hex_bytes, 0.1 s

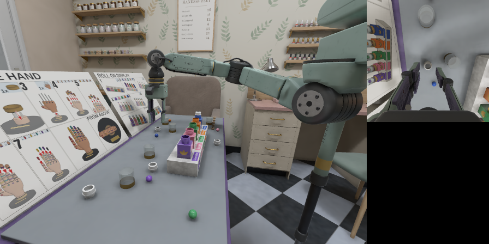R -112 190 700, 0 100 0, 98 0 -22, 37. Base. Camera 263, 0 28 96, 100 -1 0

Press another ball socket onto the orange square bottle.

800800873800800800B04800800800
